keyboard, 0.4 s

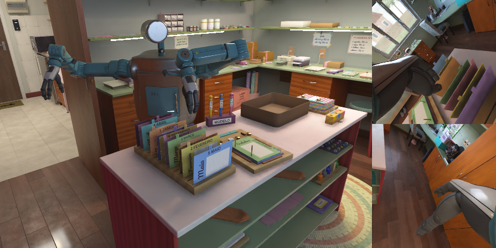R -668 336 1262, 0 100 0, -17 0 -99, 96, tips 15 -12 123, 21 106 124, 4 106 125. L 10 345 991, 3 100 -8, -32 9 94, 10, tips 15 -34 124, 21 -60 125, 4 -59 125. Base. Camera 1385, -1 38 93, 100 3 0

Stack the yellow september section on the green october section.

L> a39 f31 w4 q15 x1
